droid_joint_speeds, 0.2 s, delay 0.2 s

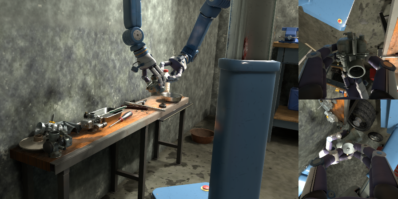R joints 72 -12 44 55 -77 80, 418 65 253, -55 73 -40, -50 -67 -55, 25, tips 0 -21 145, 12 21 147, -12 21 147. L joints 95 2 107 -75 30 -87, 366 121 220, -4 -49 -87, 91 34 -24, 52, tips 0 43 145, 12 -28 147, -12 -24 146. Torso joints 785. Camera -862 554 460, 93 -30 -23, -30 -95 5

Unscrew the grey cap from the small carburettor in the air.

[-0.04, -0.04, 0.00, 0.03, 0.04, -0.41, 0.80, 0.000, 0.000, 0.000, 0.000, 0.000, 0.000, 0.000, 0.000, 0.000, 0.00, 0.00, 0.00, 0.00, 0.00, 0.00, 0.70, 0.000, 0.000, 0.000, 0.000, 0.000, 0.000, 0.000, 0.000, 0.000, 0.000]
